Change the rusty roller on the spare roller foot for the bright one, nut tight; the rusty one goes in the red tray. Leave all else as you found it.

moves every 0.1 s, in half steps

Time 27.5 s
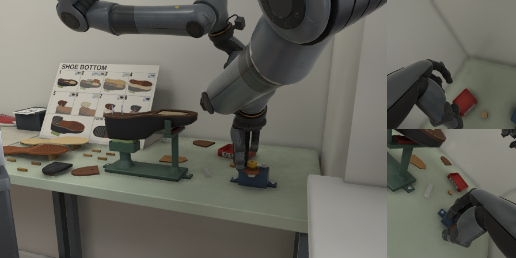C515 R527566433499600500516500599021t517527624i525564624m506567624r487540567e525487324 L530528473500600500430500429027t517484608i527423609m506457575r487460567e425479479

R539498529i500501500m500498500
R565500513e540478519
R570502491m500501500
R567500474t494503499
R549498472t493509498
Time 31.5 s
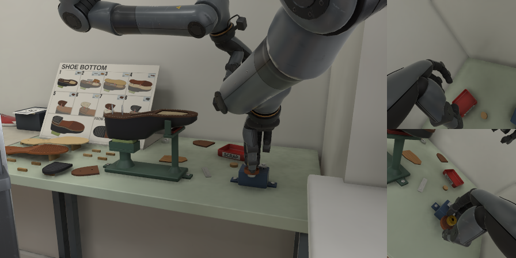C515 R533566429500600501517499599028t516528624i526573626m506571626r487540567e528485321 L531528473500600500429500429027t517484608i527423609m506457575r487460567e425480479

R444502534i499491498
R494500532i500498500m500494498
R530500530
R532500517m500499500 L505502498
R513500506 L504502500
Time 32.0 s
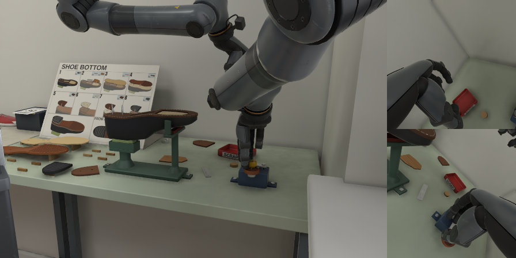C515 R530566436499600500516500599023t517526624i525566625m506566624r487540567e527487328 L531528473500600500430500429027t517484608i527423609m506457575r487460567e425480479

hold
hold
R529500494t498501499
R558500490
R564500477t496502499
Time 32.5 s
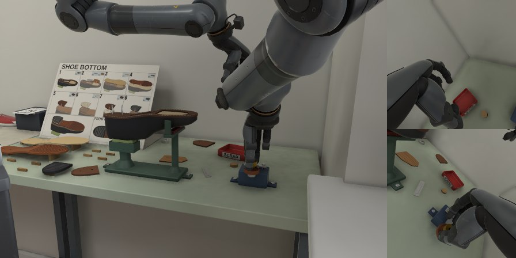C515 R536566434499600500516500599030t520520624i525566625m506566625r487540567e530485327 L530527473500600500430500429027t517484608i527423609m506457575r487460567e425480479

R549498470
R506502468t497505499
R472500471t500501500
R445498485
R432498503
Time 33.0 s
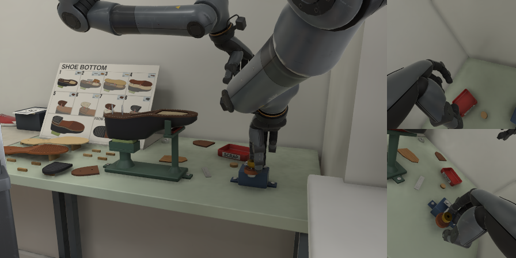C515 R534565429500600501516499599027t516527623i526574626m506567625r487540567e529484321 L531528473500600500429500429027t517484608i527423609m506457575r487460567e425480479

R433502520i499491498
R452502531i499493498
R494502531i500499499m500494498
R527500528i500501500m500499499e523492531
R554500512
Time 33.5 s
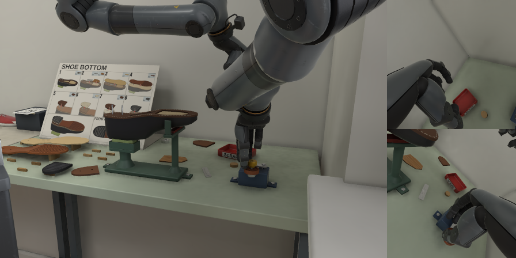C515 R529566435500600500516500599022t516527623i525566624m506566624r487540567e527487327 L530527473500600500430500429027t517484608i527423609m506457575r487460567e425480479

R564500495m500501500
R562500476
R548498469t494507499
R505500467t498504499
R477500474
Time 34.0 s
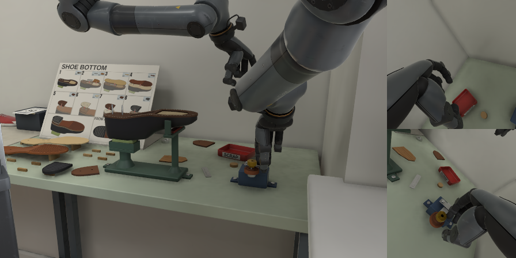C515 R540566430499600500516500599023t517527623i525566624m506566624r487540567e532483323 L531528473500600500429500429027t517484608i527423609m506457575r487460567e425480479

R463500498
R466498521t500500501
R475502519i500495499
Rt501500500
Ri500499500
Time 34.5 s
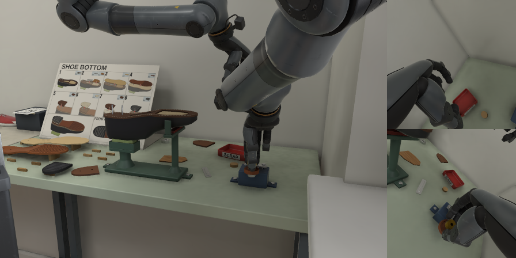C515 R534566432499600500516500599022t517527624i525566624m506566624r487540567e529485324 L531528473500600500430500429027t517484608i527423609m506457575r487460567e425480479

Rt500504499i500498500m500498500
Rt500505500i500496500m500496500
Rt500504500m500496500
Rt500498500i500496500m500496500
Ri500501500m500496500
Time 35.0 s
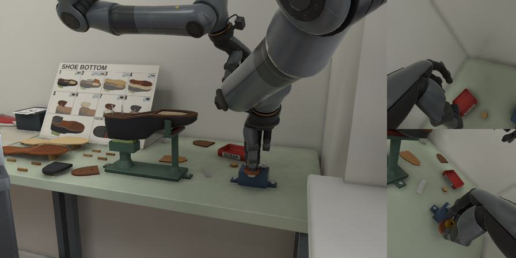C515 R534566432499600500516500599017t516529624i525563625m506562624r487540567e529485324 L531528473500600500430500429027t517484608i527423609m506457575r487460567e425480479

Rt500502500i500499500m500501500
Rt501510498i500497499m500498499r500500499
Rt502516496i499493498m500496497r500500497
R498498499500498500500m500494498
R500498500500484500500t501514496i499493498m500494498r500500497
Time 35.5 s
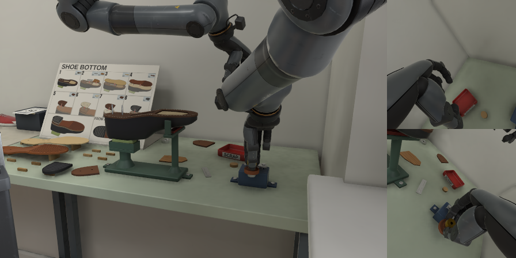C515 R534566432499600500514500599013t517532623i525563624m506561624r487541564e529485324 L531528473500600500429500429027t517484608i527423609m506457575r487460567e425480479

R502496501500472500500i499492498r500500497
R502490501500480500500t502512497i499493498r500500497
R502484501t502514496i499492498r500500497
R500478500t502515495i499492497m500493497r500500497
R498474499
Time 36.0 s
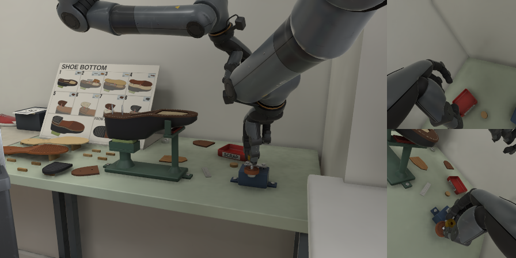C515 R534562432500600500502500600013t516532623i525562624m506561624r487541559e536480325 L531528473500600500430500429027t517484608i527423609m506457575r487460567e425480479

R501476498r500501497
R500484500
R500492500
Rr500501499
hold
hold
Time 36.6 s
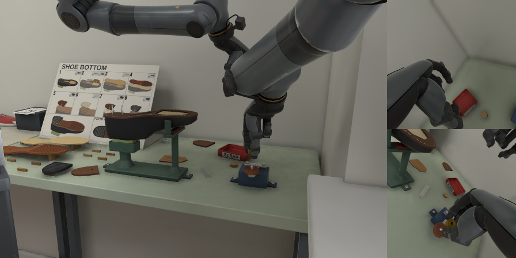C515 R534559432500600500502500600013t516532623i525562624m506561624r487542557e537479324 L531528473500600500430500429027t517484608i527423609m506457575r487460567e425480479

R511500501500506500500
R523500502500514500500
R536500504500522500500
R545500503500530500500
R549500503500534500500
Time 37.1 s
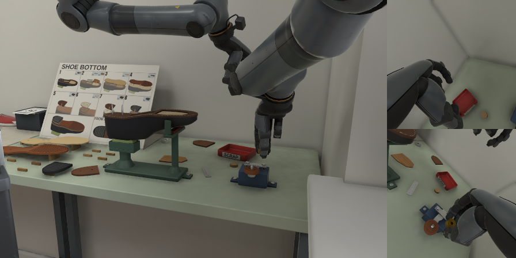C515 R540559432499600500515500599013t516532623i525562624m506561624r486542556e534481324 L531528473500600500430500429027t517484608i527423609m506457575r487460567e425480479

R552500502500534500500
R554500503501536498500t503517495i499491497m500492497r500501500
R551502504501536498500e482516514
R545508503498534499500t503518494i499490497e483516518
R539516503498532499500e476520522
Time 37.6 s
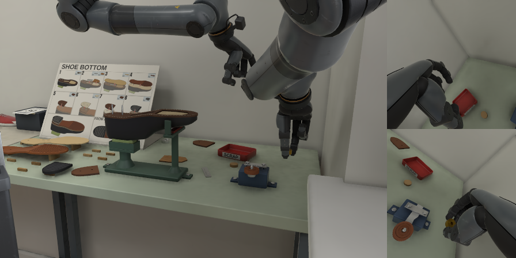C515 R554559433499600500546500589013t517532623i525562624m506561624r486543556e529486327 L531528473500600500430500429027t517484608i527423609m506457575r487460567e425480479

R529536500501526498500e471522524
R520552500501518498500e471522528
R509564500500514500500e471522533
R503566499500512500500e471520533
R500554500501508498500
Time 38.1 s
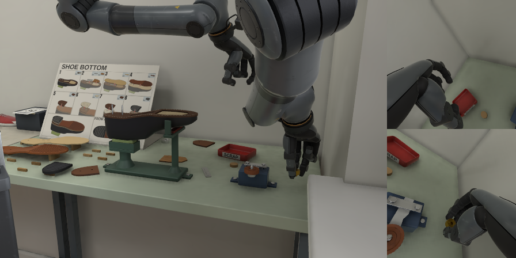C515 R560572433499600500563501578013t517532623i525563624m506561624r486543556e521491335 L531528473500600500430500429027t517484608i527423609m506457575r487460567e425480479

R497538501501504498500
R498526499
R500520500500502500500t502513496i499492498m500494497
R500512500t501504499i500497499m500498499
R500504500t500499500i500501500m500501500
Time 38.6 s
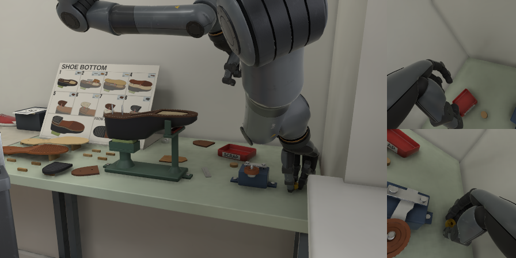C515 R560581434499600500566500575013t517531623i525562624m506561624r486543556e518493339 L531528473500600500430500429027t517484608i527423609m506457575r487460567e425480479

Rt500499500i500502500m500502500
Rt500499500i500502500m500502500
Rt500498500i500503500m500502500
Rt500494500i501507500m500506500r500499502
Rt500492500i501508500m500507500r500499505
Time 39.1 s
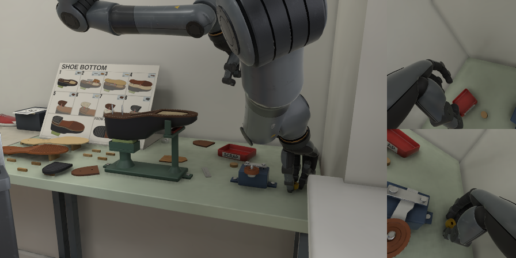C515 R560581434499600500566500575019t517530623i525566624m506565624r486543557e518493339 L531528473500600500430500429027t517484608i527423609m506457575r487460567e425480479

Rt500491500i501508500m500505500r500499505
Rt500492501i501506501r500499505
Rt500493501i501506501m500502501r500499505
R500498500r500499504
R501492498m500501500r500499503
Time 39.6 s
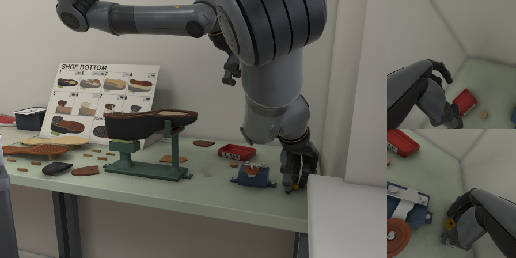C515 R560581433499600500566500575037t517519624i526575625m506571625r487541565e518493339 L531528473500600500430500429027t517484608i527423609m506457575r487460567e425480479

R500476500t500501500i500501500
R499460497t500504500i500496500
R495438491i500495500
R492420483
R490408475e521480441
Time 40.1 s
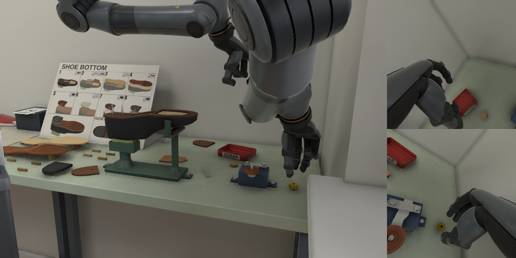C515 R559570432500600501566500575033t517522624i526572625m506571624r487540566e520491330 L531528473500600500430500429027t517484608i527423609m506457575r487460567e425480479

R487400472e524476440 L500502496
R485396471e520474443 L501512483500502500500
R486396469 L502526468500506500500
R486394469 L503540446500508500500e510514483
R484396468 L503554428500508500500e516520476
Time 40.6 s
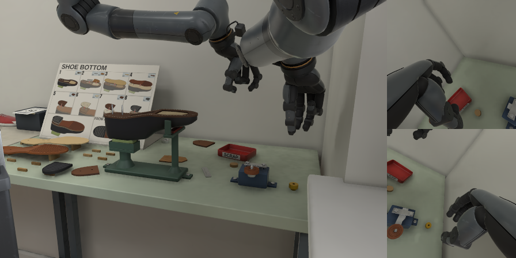C515 R555539423500600501566500575032t517522624i526571625m506571624r487540566e525485315 L531533466500600500427500432027t517484608i527423609m506457575r487460567e426482477

R488398470 L504560420500510500500
R489404473 L506562417500510500500
R491426478 L507562419500512500500
R493450486 L504564420500512500500
R496476494 L504564425500510500500
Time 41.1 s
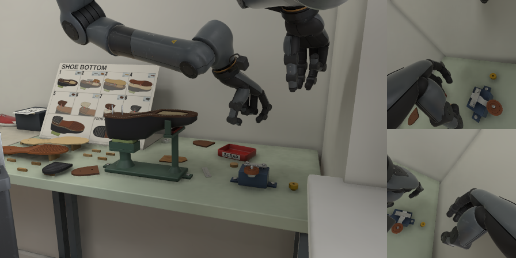C515 R552519417500600501565500576032t517522624i526571625m506571624r487540566e528479308 L533548447500600500421500439027t517484608i527423609m506457575r487460567e431489467

R498492499 L505562434498508499500e521516464
L504550453499506497500e516510475
L501534474
L500518491500500500500
L499506497
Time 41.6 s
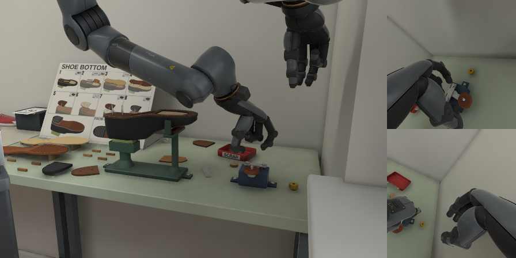C515 R552517416499600500565500576032t517522624i526571625m506571624r487540566e528479308 L534562433500600500418500443027t517484608i527423609m506457575r487460567e435492460

hold
hold
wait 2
L500520500
L499538497
L497544496
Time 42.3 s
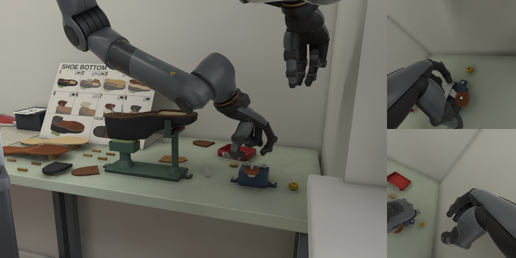C515 R552517416499600500565500576032t517522624i526571625m506571624r487540566e528479308 L533566433500600500418500443027t517484608i527423609m506457575r487460567e436492458

L499538497t500497500i500503500
L500534500t500492500i499508500
L500528500t500488500i499512500
L500516500t500490500i499512500
Lt500497500i500501500
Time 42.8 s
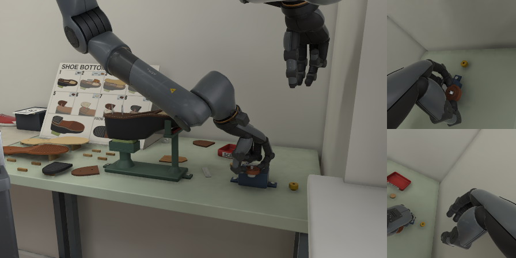C515 R552517416499600500565500576032t517522624i526571625m506571624r487540566e528479308 L533574433500600500418500443016t517477608i526431609m506457575r487460567e437493455

Lt501502499i500502498m500500499r500500499
R502500501 Lt502499498i500505497m500500497r500500497
Lt501497498i499507497
L498496499m500500497r500500497
L498490499t500494499i499508498m500500497r500500497
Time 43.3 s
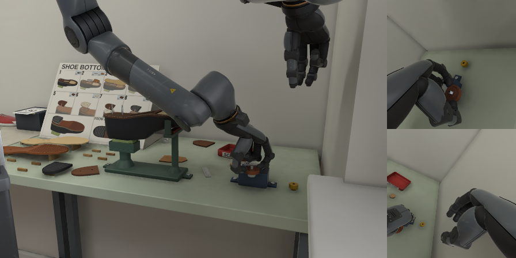C515 R552517416499600500565500576032t517522624i526571625m506571624r487540566e528479308 L533574433500600500418500443016t517477607i526432608m506456572r487460564e437493455

L500482500m500500497r500500497e499496511
L500476500i499509497m500500497r500500497e499494513
L500472500t501494498m500500497r500500497e497496512
L500470504
L501476536499500502500m500500497r500499497
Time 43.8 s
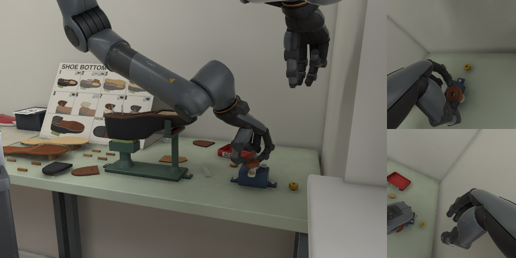C515 R552517416499600500565500576032t517522624i526571625m506571624r487540566e528479308 L533567433500600500418500443016t517477608i526433609m506456567r487460559e436492458

L501486569496502505500
L501496596492508512500
L504500610489512519500m500499498r500499499e508462563
L504504614488512521500e518456561
L503506612489510519500e520456551
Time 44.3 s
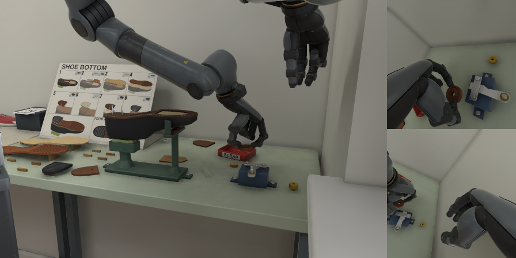C515 R552516416500600500565500576032t517522624i526571625m506571624r487540566e528479308 L533566458487599493415486449016t517477608i526433609m506455564r487458557e436484472

L504506610489510519500e526458543
L503508612489510519500e537460535
L503512607490510517500e542464524
L502514598491508514500e545470512
L502518572496506509500
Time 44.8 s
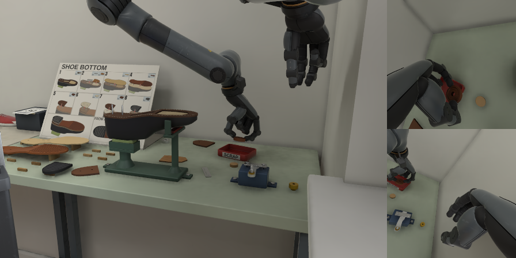C515 R552516416500600500565500576032t517522624i526571625m506571624r487540566e528479308 L533569487471595486415467459016t517477608i526433609m506455564r487458557e446474480

L500520542
L499512517
hold
L498500499
hold
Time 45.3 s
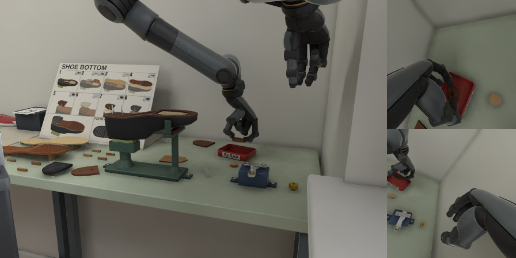C515 R552516416499600500565500576032t517522624i526571625m506571624r487540566e528479308 L533572492469594486415466460016t517477608i526433609m506455564r487458557e449474478

hold
hold
L497514501
L495526502
L493532501
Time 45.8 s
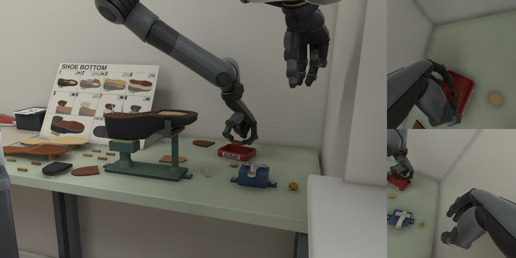C515 R552516416499600500565500576032t517522624i526571625m506571624r487540566e528479308 L533575493469594486415466460016t517477608i526433609m506455564r487458557e450475477

L496532500
L500528500500498500500
L501522498t501495498i499506498r500499500
L500514500t501498499i500502499r500499500
Lt500501500i500499500r500501500
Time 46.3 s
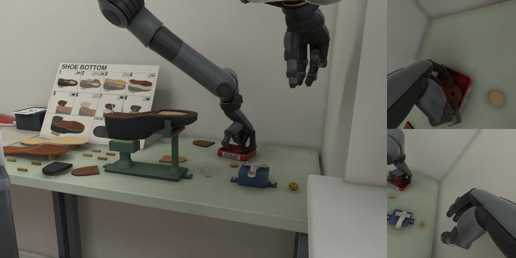C515 R552517416499600500565500576032t517522624i526571625m506571624r487540566e528479308 L532582493469594485415466460016t517477608i526433609m506455564r486457556e454477472

Lt500502500r500501500
L500500500t500503500i500498500
Lt500504500i500495500m500500502r500500502
Lt500502500m500500506r500501505
Lm500502507r500501505
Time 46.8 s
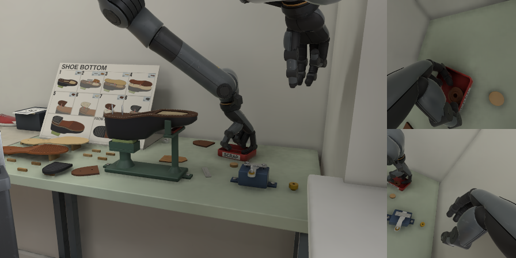C515 R552516416499600500565500576032t517522624i526571625m506571624r487540566e528479308 L532582493469594485415466460022t517481608i526428609m506456566r487458559e455477472

Lm500501507r500501506
L500494500
L500486500
L499472502m500500501r500500502
L496462503t500502500i500498500m500500502
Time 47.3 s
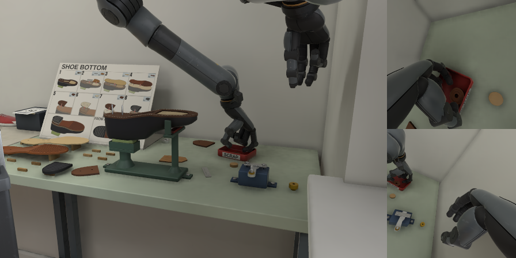C515 R552517416499600500565500576032t517522624i526571625m506571624r487540566e528479308 L532580493469594485415466460022t517481608i526427609m506457573r487459564e452476474

L487464509502494501500t500504500i500496500r500500502
L474472517504486502500
L468480520508478502500
L467486522510470502500
L464490525510466502500e470498512
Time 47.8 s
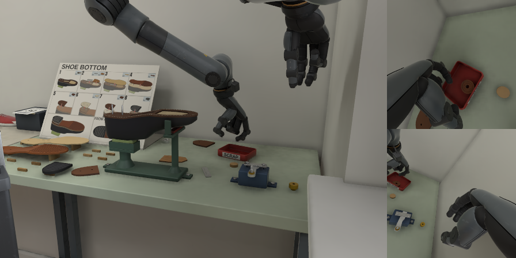C515 R552516416499600500565500576032t517522624i526571625m506571624r487540566e528479308 L527572497470594486421467448028t517484608i527423609m506457575r487459567e442475480

L460490528510466502500
L460490530512466503500
L458492529512466503500
L457492531512468503500
L458494529511468505500
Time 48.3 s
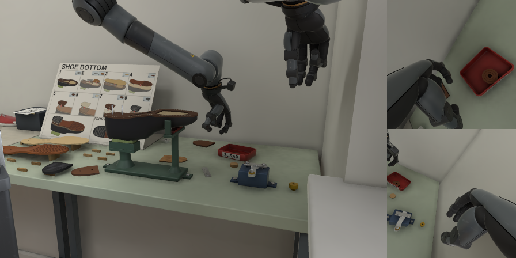C515 R552517416499600500565500576032t517522624i526571625m506571624r487540566e528479308 L515569505473595487445473421028t517484608i527423609m506457575r487459567e434476482

L459496531511466505500
L460498530510466502500
L458500529510466502500
L456502528512468503500
L453502533512468503500e488500501
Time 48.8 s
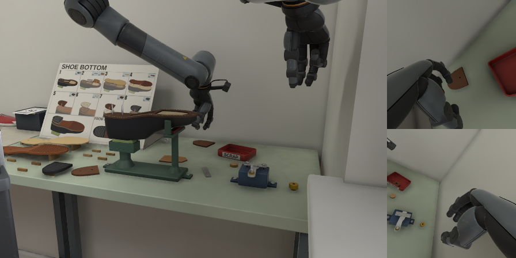C515 R552517416499600500565500576032t517522624i526571625m506571624r487540566e528479308 L505569513474596487471480406028t517484608i527423609m506457575r487459567e429477482

L450504536512466503500e490500502
L453506535512466503500
L457508531512466503500
L461508526511468505500
L464508525511468505500
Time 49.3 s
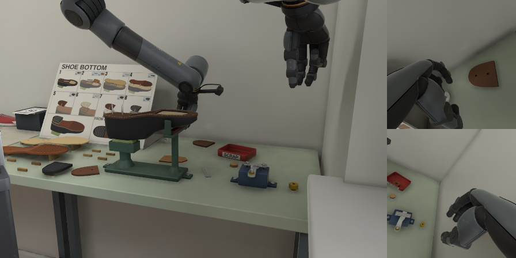C515 R552516416499600500565500576032t517522624i526571625m506571624r487540566e528479308 L491570522475596490506491401028t517484608i527423609m506457575r487459567e427478481

L464508525512466503500
L464510525512466503500
L463510527512468503500
L467508524510470502500
L474506519508478502500
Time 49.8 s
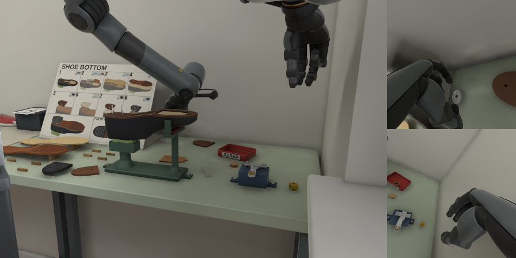C515 R552516416499600500565500576032t517522624i526571625m506571624r487540566e528479308 L481573529475597492536502407028t517484608i527423609m506457575r487459567e430480478

L483506512505486503500
L490504507
L496500503500498500500
hold
hold
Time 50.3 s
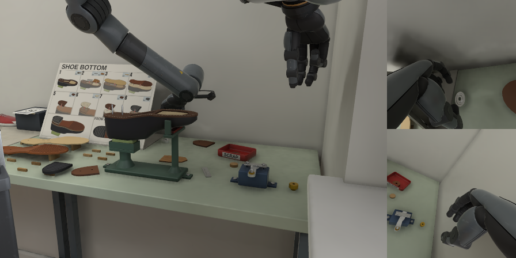C515 R552516416499600500565500576032t517522624i526571625m506571624r487540566e528479308 L479573531475597493542504409028t517484608i527423609m506457575r487459567e432481477

L492518498
L483536499
L481542498
L486536498t501497500i500503500
L487532499t501491500i499509500
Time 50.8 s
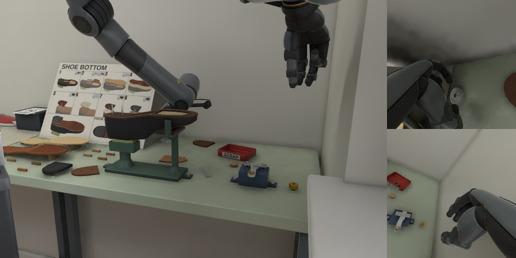C515 R552516416499600500565500576032t517522624i526571625m506571624r487540566e528479308 L476581531475597492542504409027t517484608i527424609m506457575r487459567e434483474

L490528498t501488500i499512500
L495516497t500490499i499512499
Lt500497499i500501499
Lt501502499i500503498m500500499r500500499
L498504499500500500500t502499498i500505497m500500497r500500497
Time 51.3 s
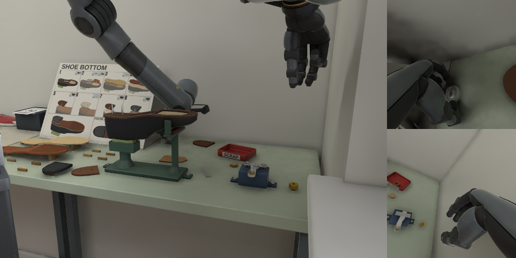C515 R552516416499600500565500576032t517522624i526571625m506571624r487540566e528479308 L474585531475597493542504409017t516477608i526431609m506457575r487459567e436484472

Lt501496498i499508497
L502496501i500506498m500500497r500500497
L504486502t500494499i499508498m500500497r500500497e491494514
L507472503t501495499m500500497r500500497e484490519
L516462503500502500500t501498499i500505499m500500497r500500497e484488519
